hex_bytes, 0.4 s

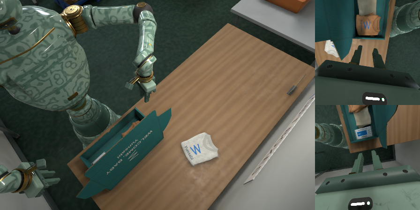R -449 751 128, 21 96 21, 71 0 -70, 25. L -130 795 484, -14 98 -16, -56 5 83, 32. Base. Camera 1128, -8 87 48, 100 9 0

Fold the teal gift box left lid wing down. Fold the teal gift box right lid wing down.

7E4A399747FC7A37F8C5657F61478C81D89F625C3F800800800
